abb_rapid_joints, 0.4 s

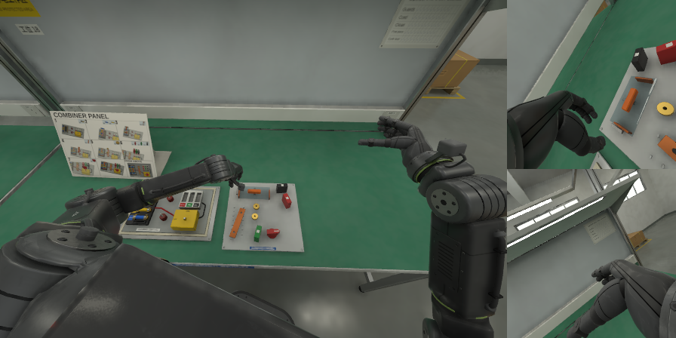R joints 22 24 -10 130 32 -60 85, 539 -108 1281, 42 87 -26, 91 -41 9, 81, tips 13 -10 103, 18 89 104, 3 90 105, -11 90 102, -24 88 86. L joints 23 51 -45 114 22 -71 46, 484 250 969, -3 13 -99, -100 4 4, 30, tips 13 -18 104, 20 -60 105, 5 -61 105, -8 -33 56, -18 -33 50. Torso joints 883. Base. Camera 125 29 1548, 59 23 -77, 37 -93 0
T_ROB_R: MoveAbsJ [22.5,24.1,-10.2,129.9,31.7,-60.3,84.6], vmax, fine, tool0;
T_ROB_R: g_MoveTo 80.6;
T_ROB_R: Set_thumb [12.5,-10.3,103.3];
T_ROB_R: Set_index [17.8,89.0,104.3];
T_ROB_R: Set_middle [3.3,89.6,105.3];
T_ROB_R: Set_ring [-10.5,89.9,102.2];
T_ROB_R: Set_little [-23.6,87.8,85.8];
T_ROB_L: MoveAbsJ [23.3,51.4,-44.8,113.9,22.2,-71.1,45.6], vmax, fine, tool0;
T_ROB_L: g_MoveTo 29.7;
T_ROB_L: Set_thumb [12.7,-18.1,104.0];
T_ROB_L: Set_index [20.0,-60.3,105.1];
T_ROB_L: Set_middle [5.3,-60.6,105.1];
T_ROB_L: Set_ring [-8.2,-33.5,55.7];
T_ROB_L: Set_little [-17.6,-32.8,49.7];
Set_torso [882.6];
Set_base [0.0,0.0,0.0];

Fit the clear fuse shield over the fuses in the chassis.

T_ROB_R: MoveAbsJ [22.5,24.1,-10.2,130.0,31.7,-60.3,84.6], vmax, fine, tool0;
T_ROB_L: MoveAbsJ [26.2,37.3,-47.1,107.9,10.4,-81.2,62.7], vmax, fine, tool0;
T_ROB_L: g_MoveTo 30.1;
T_ROB_L: Set_thumb [12.8,-17.8,104.1];
T_ROB_L: Set_index [20.0,-60.5,105.1];
T_ROB_L: Set_middle [5.2,-60.7,105.1];
T_ROB_L: Set_ring [-8.3,-33.5,55.9];
T_ROB_L: Set_little [-17.4,-32.7,49.9];
Set_base [-0.1,0.0,0.0];
